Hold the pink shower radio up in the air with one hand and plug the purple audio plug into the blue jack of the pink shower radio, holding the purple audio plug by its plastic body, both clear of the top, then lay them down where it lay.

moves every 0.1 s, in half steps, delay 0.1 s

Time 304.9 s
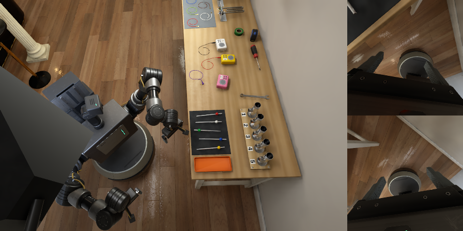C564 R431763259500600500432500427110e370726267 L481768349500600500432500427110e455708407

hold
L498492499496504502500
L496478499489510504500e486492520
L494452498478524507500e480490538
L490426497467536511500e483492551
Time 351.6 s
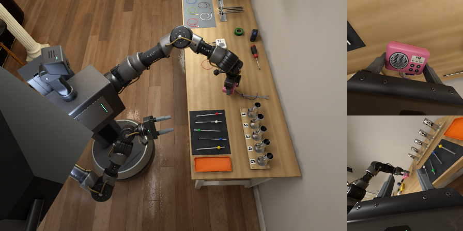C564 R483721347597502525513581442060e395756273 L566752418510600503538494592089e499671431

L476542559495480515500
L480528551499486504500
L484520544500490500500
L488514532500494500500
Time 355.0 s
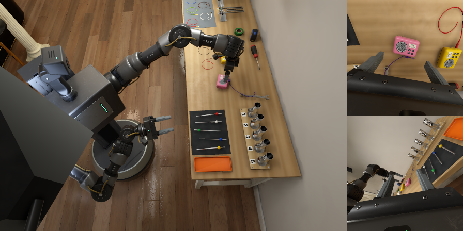C564 R483721347597502525513581442060e395756273 L560738433500600500523500597110e495664433

done
